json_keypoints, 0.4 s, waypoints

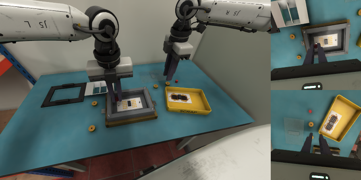R 449 -310 96, 0 0 -100, -98 19 0, 27. L 414 -51 81, 0 0 -100, -18 -98 0, 13. Base. Camera 145 -29 407, 64 -24 -73, -36 -93 0
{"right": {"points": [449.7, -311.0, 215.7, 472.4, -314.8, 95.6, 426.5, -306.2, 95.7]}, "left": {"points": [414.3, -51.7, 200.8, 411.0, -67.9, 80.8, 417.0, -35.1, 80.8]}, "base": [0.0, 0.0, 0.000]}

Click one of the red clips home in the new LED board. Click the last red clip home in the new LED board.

{"right": {"points": [469.2, -399.0, 196.2, 491.8, -403.8, 76.1, 445.9, -395.1, 76.2]}, "left": {"points": [414.0, -52.5, 199.4, 412.0, -62.6, 79.5, 415.6, -42.9, 79.4]}}
